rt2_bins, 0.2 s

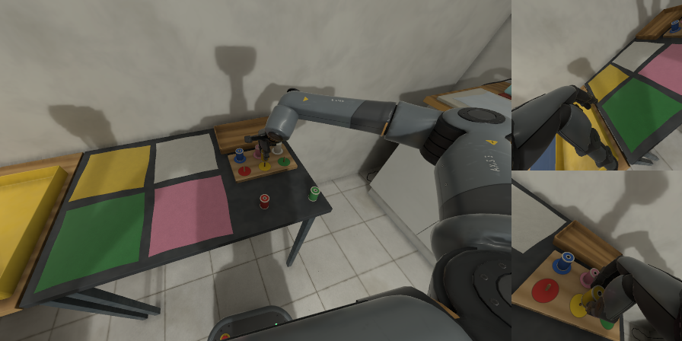R 628 -157 74, 0 0 -100, 100 -5 0, 22, tips 17 25 123, 25 64 125, 6 64 124, -14 43 56. L 341 501 231, 0 0 -100, -100 0 0, 96, tips 17 13 122, 29 -106 123, 6 -107 125, -18 -107 121. Base. Head -12 48. Camera 127 -16 553, 65 -14 -74, -21 -98 0

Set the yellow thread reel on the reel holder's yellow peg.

0 128 128 125 128 128 128 235 128 128 128 128 128 128 128 128 128 128 128 128 128 128 128 128 128 128 0 128 128 128 128 128 128 128 128 128 128 128 128 128 128 128 128 128
